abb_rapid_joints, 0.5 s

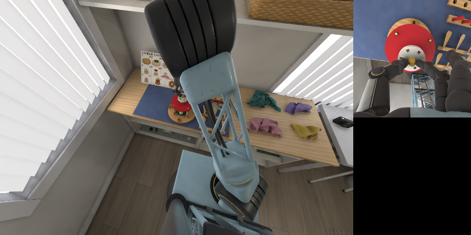R joints -63 34 -38 108 23 48 96, 581 329 239, 1 -6 -100, 14 -99 6, 18, tips 0 -22 176, 30 94 177, 0 19 178, -30 97 176. Torso joints 524. Base. Camera 5 221 899, 49 13 -86, 26 -96 0
MoveAbsJ [-62.5,33.7,-37.6,108.3,22.8,47.5,95.7], vmax, fine, tool0;
g_MoveTo 17.9;
Set_thumb [0.0,-22.0,175.8];
Set_index [30.3,94.3,176.6];
Set_middle [0.0,19.2,177.7];
Set_ring [-30.3,96.9,175.8];
Set_torso [523.9];
Set_base [0.0,0.0,0.0];

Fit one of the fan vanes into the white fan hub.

MoveAbsJ [-63.1,31.4,-38.9,108.0,21.0,49.8,96.3], vmax, fine, tool0;
g_MoveTo 30.6;
Set_thumb [0.0,-28.2,175.9];
Set_index [30.3,114.6,165.1];
Set_middle [0.0,25.5,177.6];
Set_ring [-30.3,115.5,164.4];
Set_base [-0.1,0.0,0.0];
